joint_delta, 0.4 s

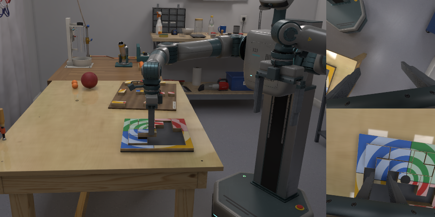R joints 88 12 -91 61 -91 88 81, 745 -63 63, -1 0 -100, -54 -84 0, 38. L joints 110 58 -94 92 101 -103 35, 603 427 258, 0 0 -100, 0 100 0, 128. Torso joints 599. Base. Camera 1483 1032 620, -56 -76 -33, -81 58 2

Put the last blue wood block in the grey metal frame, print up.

R497498499499497497495488 B500500500
